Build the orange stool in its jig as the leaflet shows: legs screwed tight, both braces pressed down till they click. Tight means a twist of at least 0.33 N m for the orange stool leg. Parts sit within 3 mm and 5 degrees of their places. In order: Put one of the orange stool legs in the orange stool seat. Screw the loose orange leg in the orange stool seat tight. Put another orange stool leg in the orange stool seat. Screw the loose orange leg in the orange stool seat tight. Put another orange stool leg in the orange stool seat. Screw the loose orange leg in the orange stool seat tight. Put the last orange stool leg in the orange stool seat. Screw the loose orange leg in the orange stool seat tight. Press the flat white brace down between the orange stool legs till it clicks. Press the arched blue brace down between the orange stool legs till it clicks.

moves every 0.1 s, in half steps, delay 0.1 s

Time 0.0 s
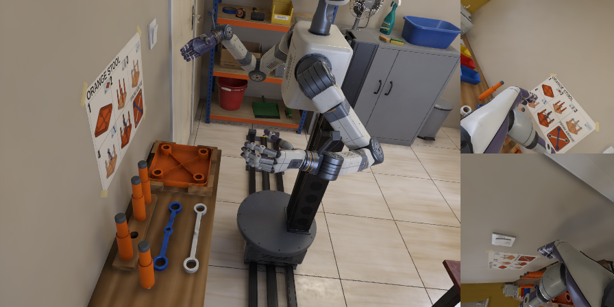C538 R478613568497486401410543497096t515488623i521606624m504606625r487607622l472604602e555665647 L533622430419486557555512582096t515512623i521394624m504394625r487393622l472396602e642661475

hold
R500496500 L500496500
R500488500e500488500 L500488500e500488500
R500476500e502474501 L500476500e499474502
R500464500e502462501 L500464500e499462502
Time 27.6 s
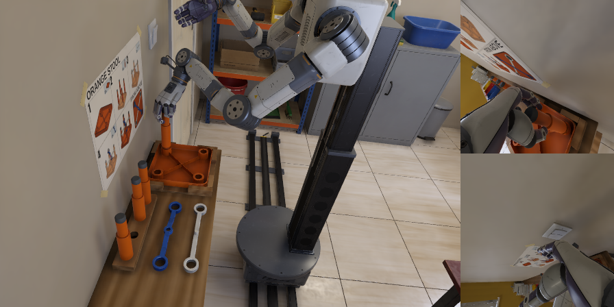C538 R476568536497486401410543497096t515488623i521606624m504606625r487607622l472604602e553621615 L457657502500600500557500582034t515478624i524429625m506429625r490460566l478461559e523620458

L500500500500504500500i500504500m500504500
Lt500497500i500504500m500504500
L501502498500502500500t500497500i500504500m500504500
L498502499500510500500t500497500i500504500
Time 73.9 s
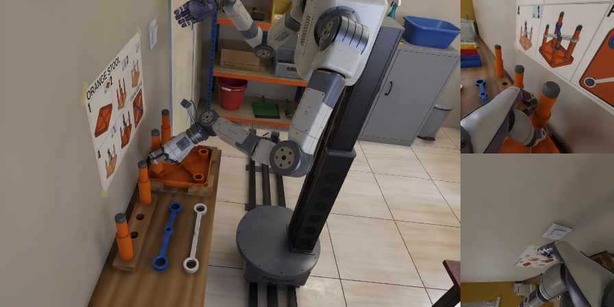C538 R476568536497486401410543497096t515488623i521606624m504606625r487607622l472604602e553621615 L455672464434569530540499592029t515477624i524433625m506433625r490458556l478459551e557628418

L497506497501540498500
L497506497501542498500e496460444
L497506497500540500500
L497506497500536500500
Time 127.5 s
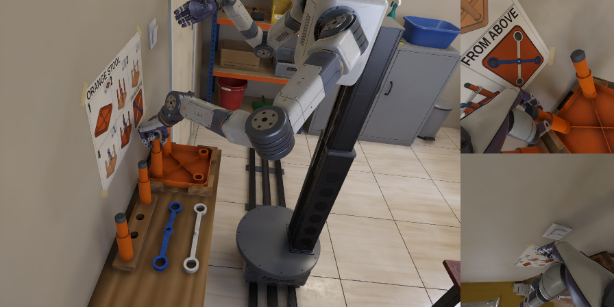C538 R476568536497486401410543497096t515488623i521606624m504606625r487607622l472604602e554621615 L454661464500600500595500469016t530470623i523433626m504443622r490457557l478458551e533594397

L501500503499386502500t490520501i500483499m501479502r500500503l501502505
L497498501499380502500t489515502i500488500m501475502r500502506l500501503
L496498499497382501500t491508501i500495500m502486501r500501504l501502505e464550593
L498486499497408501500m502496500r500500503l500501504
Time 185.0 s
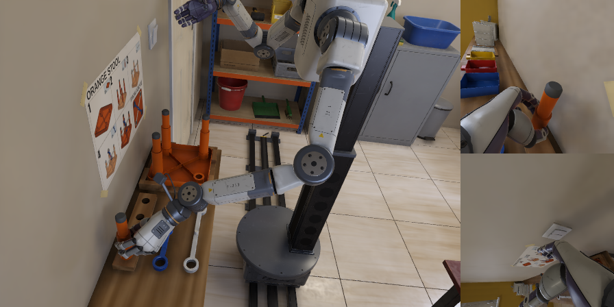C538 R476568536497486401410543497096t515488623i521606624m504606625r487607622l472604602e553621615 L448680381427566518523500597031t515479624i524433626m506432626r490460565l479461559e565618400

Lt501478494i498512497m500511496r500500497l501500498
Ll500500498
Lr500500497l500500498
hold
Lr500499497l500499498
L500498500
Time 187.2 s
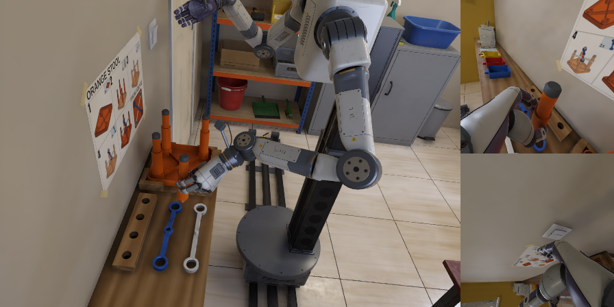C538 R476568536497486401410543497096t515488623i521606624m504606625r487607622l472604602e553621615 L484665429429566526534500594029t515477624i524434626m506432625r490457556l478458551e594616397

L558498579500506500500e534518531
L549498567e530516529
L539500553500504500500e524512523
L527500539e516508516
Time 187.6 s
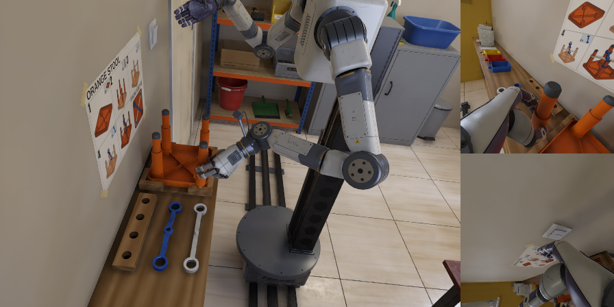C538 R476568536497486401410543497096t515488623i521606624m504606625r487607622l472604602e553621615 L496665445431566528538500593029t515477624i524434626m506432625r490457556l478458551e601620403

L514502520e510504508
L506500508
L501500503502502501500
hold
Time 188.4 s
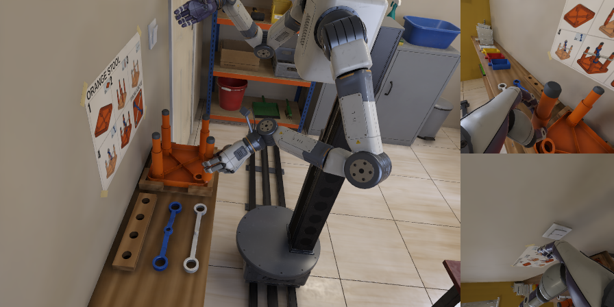C538 R476568536497486401410543497096t515488623i521606624m504606625r487607622l472604602e553621615 L500665451431566530539500592029t515477624i524434626m506432625r490457556l478458551e603621406

L481506530499500496500
L478506535
L478506535501500498500
L479508531501500498500
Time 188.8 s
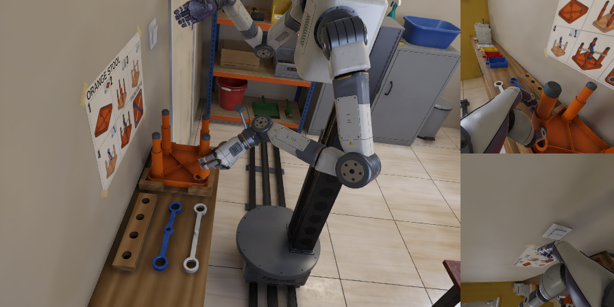C538 R476568536497486401410543497096t515488623i521606624m504606625r487607622l472604602e553621615 L497666456432567530539499592029t515477624i524434626m506432625r490457556l478458551e600626411

L482510528501500498500e477520524
L489514515501500498500
L496518505
L500516500
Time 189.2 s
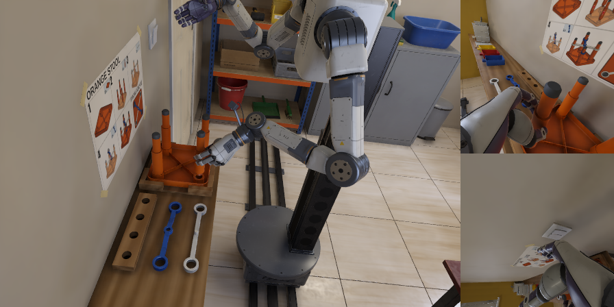C538 R476568536497486401410543497096t515488623i521606624m504606625r487607622l472604602e553621615 L492668462433568530539498592029t515477624i524434626m506432625r490457556l478458551e596630416

L502514501
L500512500
L500512500500502500500
L499508497500516500500
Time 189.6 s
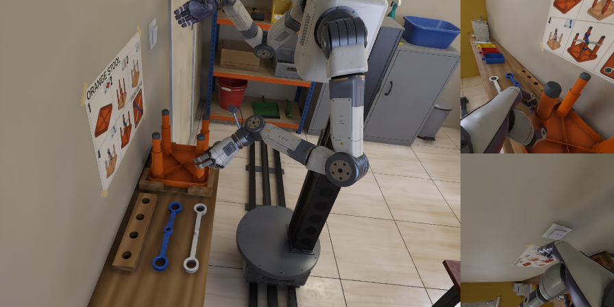C538 R476568536497486401410543497096t515488623i521606624m504606625r487607622l472604602e553621615 L492671462433568530539498592029t515477624i524434626m506432625r490457556l478458551e596631417

L499504497500530500500
L497504497501540498500e482456428
L497504497501542498500
L497504497501542498500
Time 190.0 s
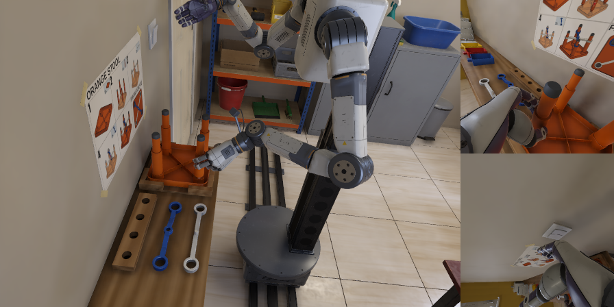C538 R476568536497486401410543497096t515488623i521606624m504606625r487607622l472604602e553621615 L492672462439568541554499584029t515477624i524434626m506432625r490457556l478458551e595625408

L498504499501536498500
L498504499501524498500e479470463
L499504502500512500500
hold
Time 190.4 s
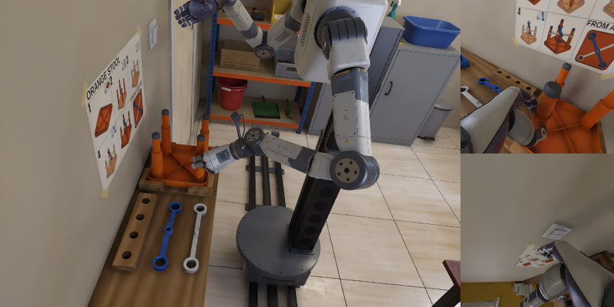C538 R476568536497486401410543497096t515488623i521606624m504606625r487607622l472604602e553621615 L492672462450568554572498569029t515477624i524434626m507432625r490457556l478458551e590617397

hold
hold
L501504503501500498500t501489498i500506499m499506499
L501502503t500499500i500501500m500501500
Lt500502500i500498500m500498500
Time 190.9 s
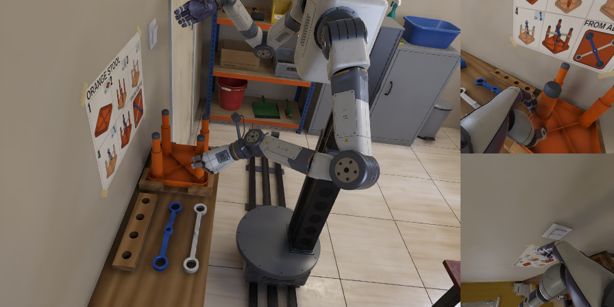C538 R476568536497486401410543497096t515488623i521606624m504606625r487607622l472604602e553621615 L492672462451568555574499567030t515478624i524433626m506432625r490457556l478458551e590616397

L501500503501498498500t500504500i499496500m500496500
L499496504496498494500t500507500i500490500m500492500r500501502l500501501
L499490504491500490500t500505500i500491499m500492500r500504504l501502505
L497484501484500486500t500501500i500495500m500496500r500501505l500501503
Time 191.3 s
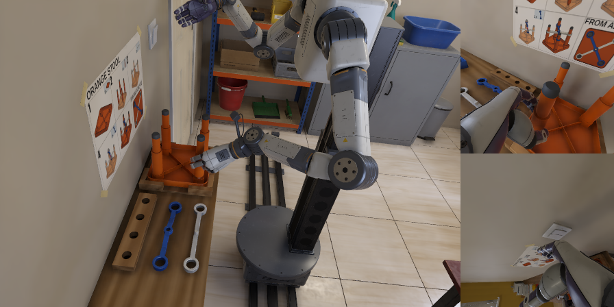C538 R476568536497486401410543497096t515488623i521606624m504606625r487607622l472604602e553621615 L492672462452569554573498568039t515482624i524428626m506428625r490457556l478458551e589617397

L497480501480500483500i500499500r500501503l501502505
L497476503475500479500r500499504l501501504
L497476503474500476500
L496476505472500476500r500499503l500500502e447510512
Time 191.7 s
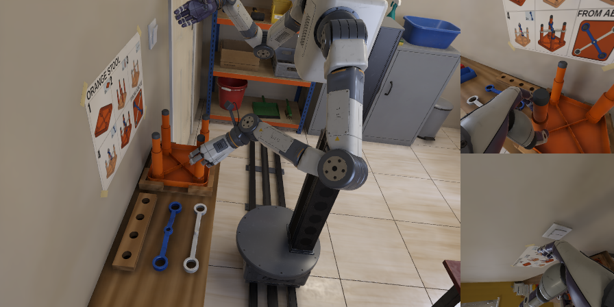C538 R476568536497486401410543497096t515488623i521606624m504606625r487607622l472604602e553621615 L492668462462583542573499568044t515483624i524423626m506423625r490459562l479461558e582616396

L496474505472500476500r500500502
L496474505473500474500l500500501
L496476505473500474500r500501501
L496476505472502476500r500501501
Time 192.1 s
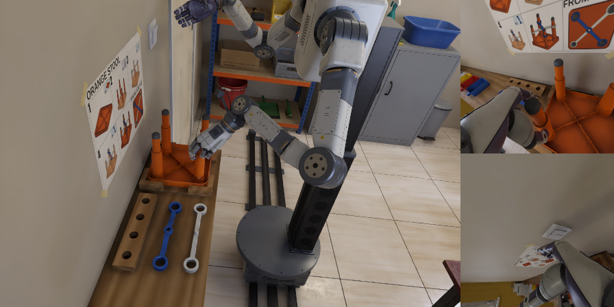C538 R476568536497486401410543497096t515488623i521606624m504606625r487607622l472604602e553621615 L492663462478595524573499569044t515483624i524423626m506423625r490459565l478461559e572619400

L497478503474502476500
L497480503475500479500
L497482503479500482500
L499488504484500486500
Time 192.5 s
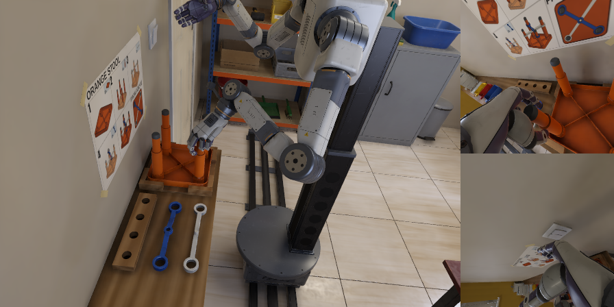C538 R476568536497486401410543497096t515488623i521606624m504606625r487607622l472604602e553621615 L492659463492599509573500568044t515483624i524423626m506423625r490460566l479461559e561623407

L499490502489500490500
hold
L498498499499500497500
hold
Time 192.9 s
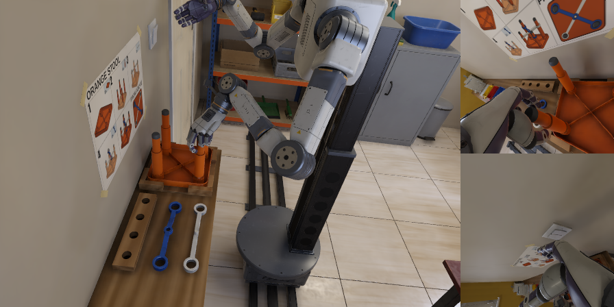C538 R476568536497486401410543497096t515488623i521606624m504606625r487607622l472604602e553621615 L492657463500600500573500568044t515483624i524423626m506423625r490460566l479461559e556624411

hold
hold
Lt500488500i500513500m500512500
hold
L500502500500502500500t500488500i500509500m500512500
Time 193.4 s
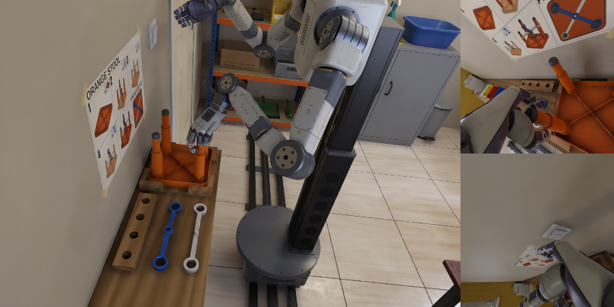C538 R476568536497486401410543497096t515488623i521606624m504606625r487607622l472604602e553621615 L492657463500600500573500568039t515481625i524426626m506426626r490460566l479461559e555624411

Lt500496500i500505500
L500500500t500497499i499504499m500502499
Lt501488496i499509497m500505497r500500498l500500498
L500500500500502500500t501482494i498511496m500507496r500500497l501500497
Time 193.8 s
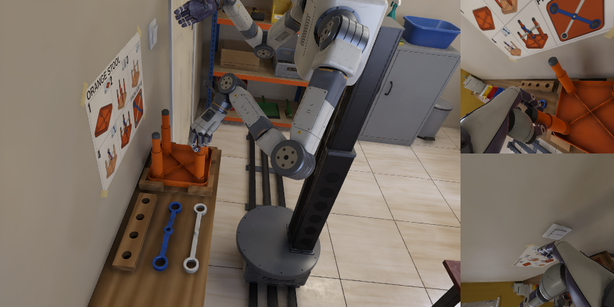C538 R476568536497486401410543497096t515488623i521606624m504606625r487607622l472604602e553621615 L492657463500600500574500568021t515472625i524436626m506436626r490460566l479461559e555624411

L500500500t501484495i499509497
Lt501483495i498510497m499507497r500500497l501499497
L500500500500510500500r500500497
L498500499500548500500l500500498e507462448
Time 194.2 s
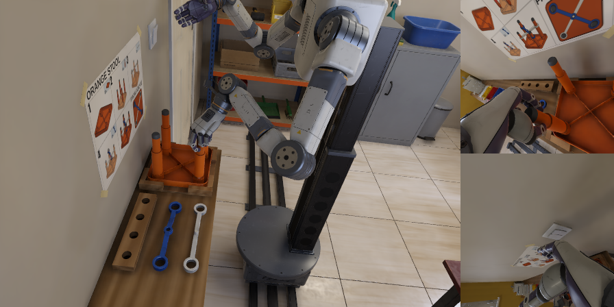C538 R476568536497486401410543497096t515488623i521606624m504606625r487607622l472604602e553621615 L492657463500600500575500567019t515471624i524437625m506437625r490460562l479460556e556624411

L498500499500590500500m500507498r500500497l500500498
L501500498500610500500
L502500501502616501500t501484495m500506498r500499497l500499498e517388400
L502502501503616499500
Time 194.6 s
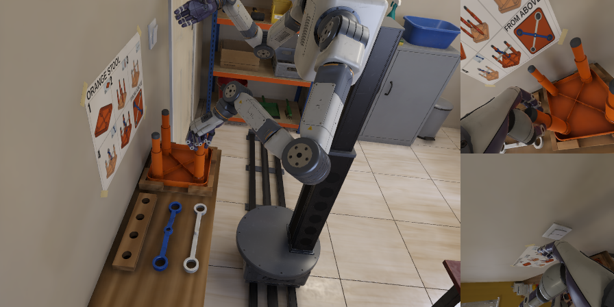C538 R476568536497486401410543497096t515488623i521606624m504606625r487607622l472604602e553621615 L492657463500600499598500521019t515471624i524437625m506437625r490460559l479460554e558612396

L502502501503612499500t501486496i499509498l500499498
L502502501503602499500r499499499
L502502501502590501500l500499499e472428476
L500502500502580501500t500487496m500505498r500499499e460434486
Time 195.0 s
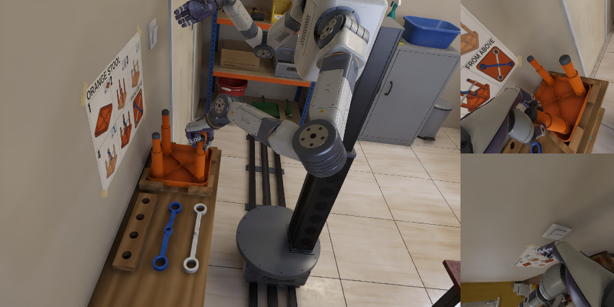C538 R476568536497486401410543497096t515488623i521606624m504606625r487607622l472604602e553621615 L492657463501600499579499439019t515471624i524437626m506437625r490459557l478459551e558592383

L500502500503576499500r500498499e454446497
L499502497501574498500t501488497i499508497
L498502499500574500500m500504498
L500502500500582500500i499508498
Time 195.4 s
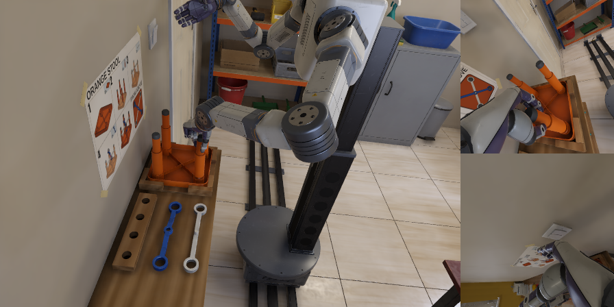C538 R476568536497486401410543497096t515488623i521606624m504606625r487607622l472604602e553621615 L492657463500600499537499407019t515471624i524437626m506437625r490457556l478458551e550581382

L500502500501590498500t500486497m500505499
L500502500501600498500t500485496i498509497m500506498
L499502502501608498500t500486496e430522550
L499502502501616498500t500488496i499509497m500505498
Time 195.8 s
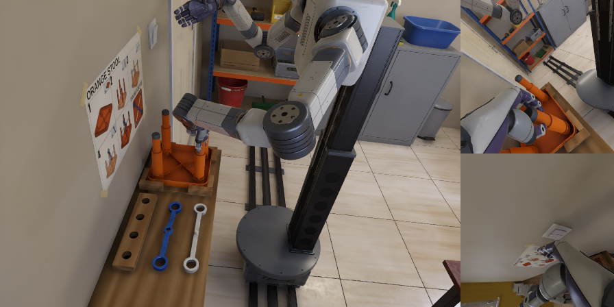C538 R476568536497486401410543497096t515488623i521606624m504606625r487607622l472604602e553621615 L492657463500600500473500404019t515471624i524436626m506437625r490457556l478458551e541585387

L499502502500618500500t500489497i499508498
L502502501500618500500
L502502501498616499500t500487496i498509497e432502570
L500502500496596499500
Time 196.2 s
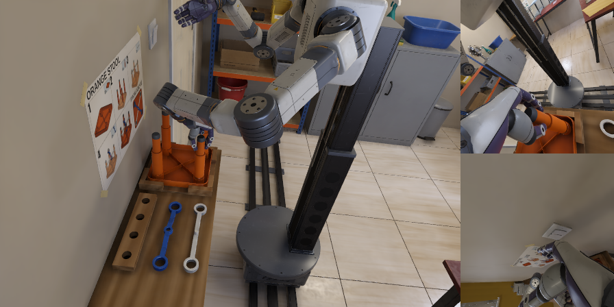C538 R476568536497486401410543497096t515488623i521606624m504606625r487607622l472604602e553621615 L492658463500600501411500455019t515472624i524437626m506437625r490457556l478458551e526589400

L500500500496554499500
L500500500t500486496i499509498
Lt500484496i499510498m500506498
hold
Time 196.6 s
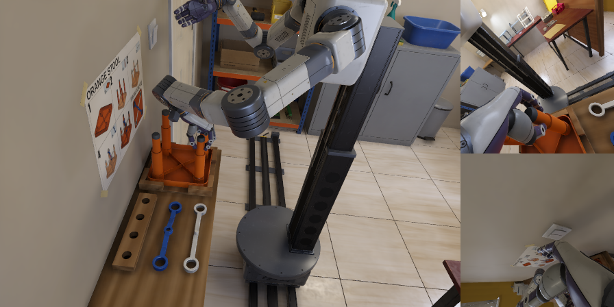C538 R476568536497486401410543497096t515488623i521606624m504606625r487607622l472604602e553621615 L492658463501600500401501487019t515471624i524437626m506437625r490457556l478458551e519588408

Lt500487497i499508498m500505498
L500502500500498500500t501495499i499503499m500502499
L500502500500490500500t501501500i500499500m500499500
L500502500499454502500t500503500i500497500m500497500
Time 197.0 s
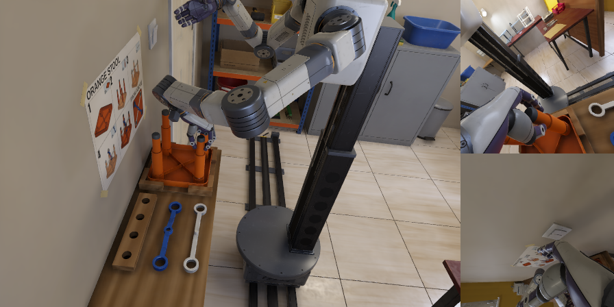C538 R476568536497486401410543497096t515488623i521606624m504606625r487607622l472604602e553621615 L492658463501600500401501486020t515472624i524436626m506437625r490457556l478458551e519588408

L500502500499412502500t500505500i500495500m500495500
L499500497502390501500t500507500i499492499m500493500r500500503l500500502e560494434
L499498497502384501500t501504500i499494499r500502506l501502505
L501498498502384501500t500501500i500497500r500501504l500501503
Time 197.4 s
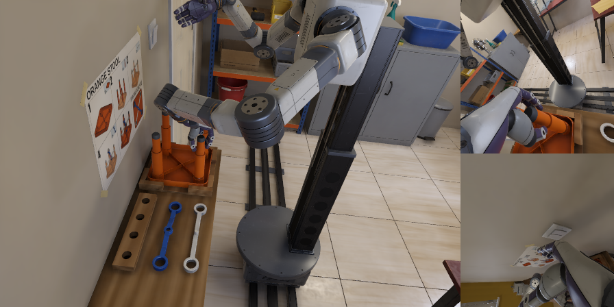C538 R476568536497486401410543497096t515488623i521606624m504606625r487607622l472604602e553621615 L492658463500600499427500431033t515478624i524430626m506430625r490457557l478458552e527588399

L502498501502384501500t500499500r500502505l501502505
L500500500500388500500i500501500r500501504e572470444
L501500498499398502500r500502503
L501500498501408503500r500500502l500500502
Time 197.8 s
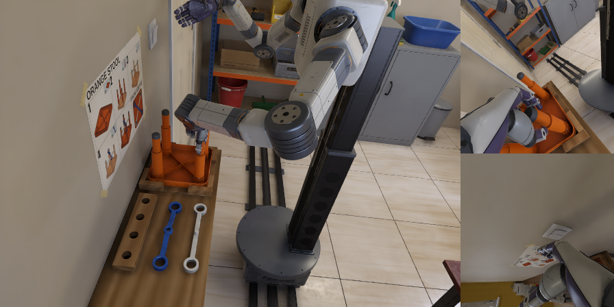C538 R476568536497486401410543497096t515488623i521606624m504606625r487607622l472604602e553621615 L492658463501600499499499400034t515478624i524429626m506429625r490459564l479461558e542584387

L502500501502418501500r500500502
L501498503502424501500e541510486
L501498503501424503500e546534495
L501500503499422502500e551554500
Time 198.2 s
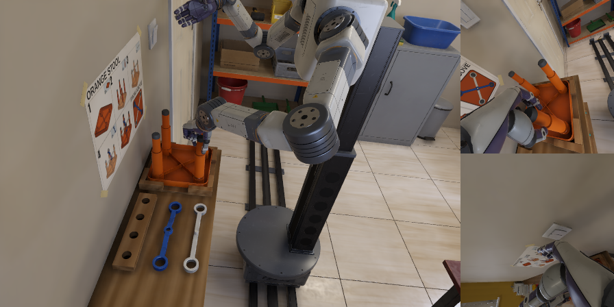C538 R476568536497486401410543497096t515488623i521606624m504606625r487607622l472604602e553621615 L492658463501600499555499416034t515478624i523429625m506429625r490460566l479461559e551582382

L501500503500422500500e548572514
L500500500500412500500e543586527
L499500497499396502500
L498500499497386501500
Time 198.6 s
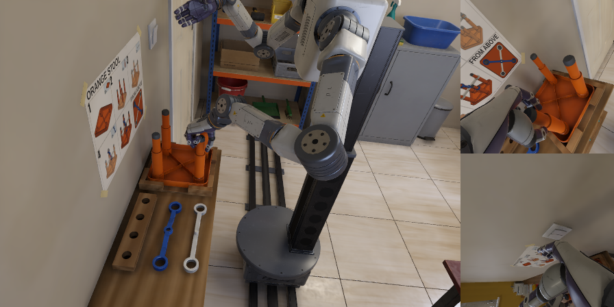C538 R476568536497486401410543497096t515488623i521606624m504606625r487607622l472604602e553621615 L492658463501600500592499461034t515478624i523429625m506429625r490459566l479461559e560595384

L498500499497382501500
L500500500498380499500
L502500501498382499500e476602621
L503500503498406499500
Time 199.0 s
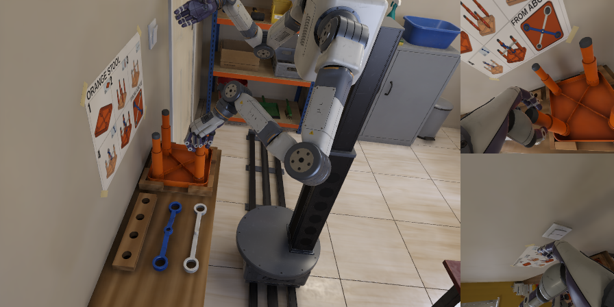C538 R476568536497486401410543497096t515488623i521606624m504606625r487607622l472604602e553621615 L492657462500600501591500542034t515478624i523429625m506429625r490459566l479461559e562617400

L502500505496452499500
hold
hold
hold
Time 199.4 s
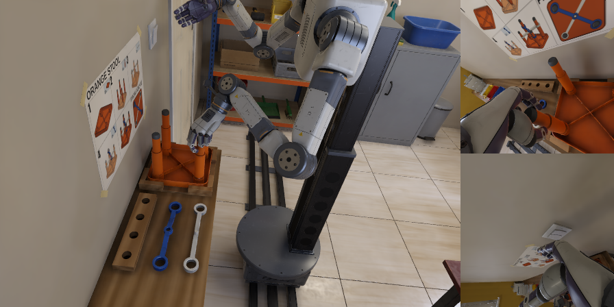C538 R476568536497486401410543497096t515488623i521606624m504606625r487607622l472604602e553621615 L492657463499600500573500569034t515478624i523429625m506429625r490459566l479461559e558627414

Lt500495500i500505500m501505500
L500500500501502498500
Lt500495500i500505500m500505500
L500500500500504500500t500496500i500505500m500505500
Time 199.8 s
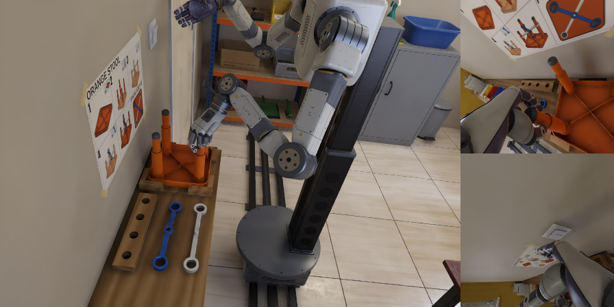C538 R476568536497486401410543497096t515488623i521606624m504606625r487607622l472604602e553621615 L492657463500600500573500568025t515474624i523433625m507433625r490459566l479461559e558627414

Lt500496500
L500502500500510500500t501490497i499505498m500504498r500500499l500500499
L500502500500548500500t502478493i499509497m499509496r500500497l500500497
L498502499500590500500t502475491i498511496m499510495l501500497e520428403
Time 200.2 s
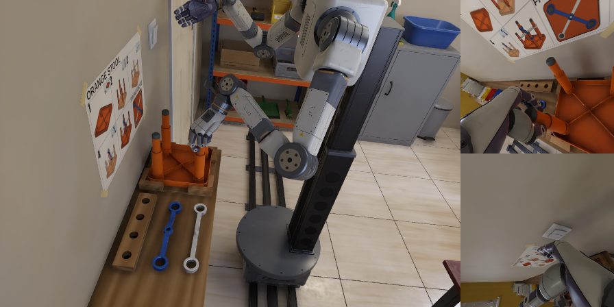C538 R476568536497486401410543497096t515488623i521606624m504606625r487607622l472604602e553621615 L492658463500600500578500562021t515472624i523436625m506436625r490459565l478461559e558626413

L501500498500610500500t502478492r500500497
L501500498502618501500t501478492i499512496m500510496r500500497l501499498
L500502500503618499500t501479493l501500498
L500502500503614499500t500480493r500500497l500500498
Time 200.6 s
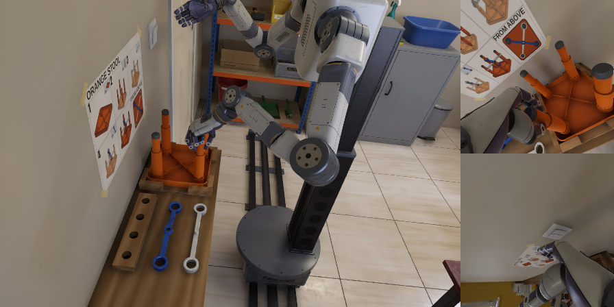C538 R476568536497486401410543497096t515488623i521606624m504606625r487607622l472604602e553621615 L492658463500600499599500489018t516470624i524436625m506436624r490460562l479460555e562609393

L500502500503602499500i498511497m500509497l500500498e476408454
L500500500502592501500t500481494i498510497r500499497l500500498e462418470
L500502500502582501500t500482494m500508497l500499498e452430486
L498502499503576499500t500483495i498509498r500499498
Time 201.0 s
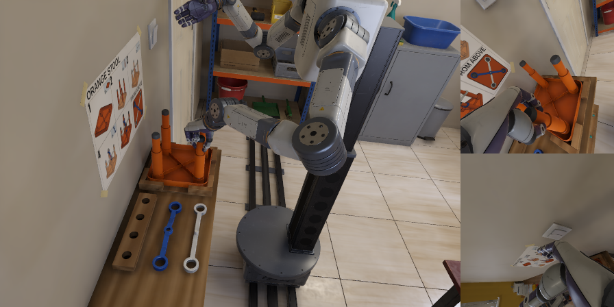C538 R476568536497486401410543497096t515488623i521606624m504606625r487607622l472604602e553621615 L492658463500600499568499427019t515470624i524436625m506436625r490459558l479460553e557590382

L498502499501574498500t500485496i499508498m500507498r500499498l500499499e460474505
L498502499500576500500t500484495i498509497m500508497l500499499
L498502499500584500500r499499499
L500502500501594498500t500485496i499508498m500507498r499499499
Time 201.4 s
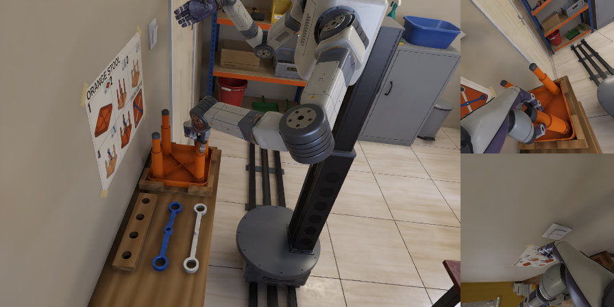C538 R476568536497486401410543497096t515488623i521606624m504606625r487607622l472604602e553621615 L492658463500600499521499402019t515470624i524436625m506436625r490458556l478459551e549583383

L499502502501606498500
L499502502501612498500t500484495m500507497
L501502503501618498500e419520565
L502502501498618499500t500485496m500506498
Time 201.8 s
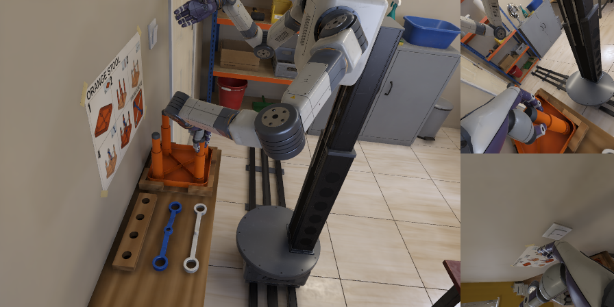C538 R476568536497486401410543497096t515488623i521606624m504606625r487607622l472604602e553621615 L492658463500600500458500409019t515471624i524436625m506436625r490457556l478458551e537589391

L502502501498618499500
L502502501498614499500t500486496
L500502500498584499500i498507498
L500502500498540499500e476496526
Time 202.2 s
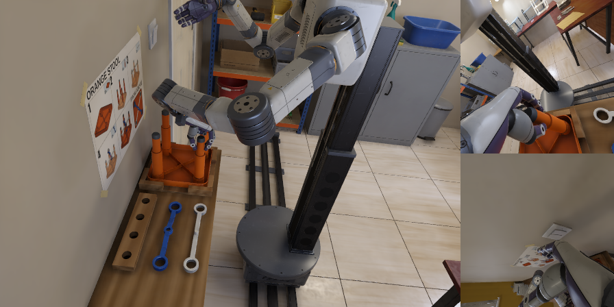C538 R476568536497486401410543497096t515488623i521606624m504606625r487607622l472604602e553621615 L492658463500600501405500470019t515471624i524436625m506436625r490457556l478458551e523591405

Lt499487496m500505498
L500502500498502499500
Li499507498
hold
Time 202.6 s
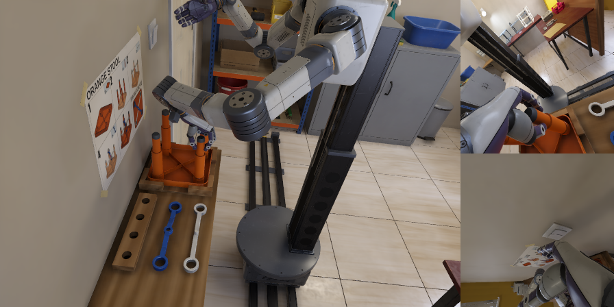C538 R476568536497486401410543497096t515488623i521606624m504606625r487607622l472604602e554621615 L492658463500600500401500487020t515471624i523436625m506436625r490457556l478458551e520590408

Lt500491498i500505499m500504499
L500502500500496500500t500498500i500501500m500501500
L500502500500480500500t500502500i500498500m500499500
L500502500500442500500t500504500i499496500m500496500
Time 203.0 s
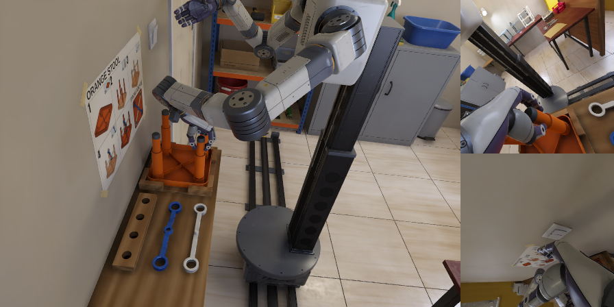C538 R476568536497486401410543497096t515488623i521606624m504606625r487607622l472604602e554621615 L492658463500600500401500485021t515472624i524436626m507436625r490457556l478458551e520590408

L500502500499406502500t500506500i499494500m500493500r500500501l500500501
L499500496499386502500t500505500i500494500r500500503l501502503e566494431
L499498496502382501500t500503500i500497500r500501503l501502505
L501498498502382501500r500502507l500501503
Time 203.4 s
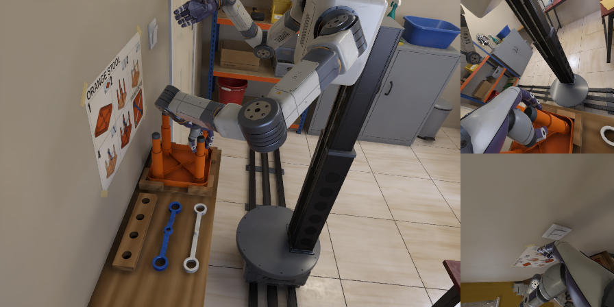C538 R476568536497486401410543497096t515488623i521606624m504606625r487607622l472604602e553621615 L492659463500600499431499427033t515478624i523429626m507429625r490458558l478460553e529591399

L500498500502386501500l500500502
L500498500501392503500r500500504l500500502e569468447
L500498500501398503500t500499500r500500502
L500498500501408503500r500500502l500500502
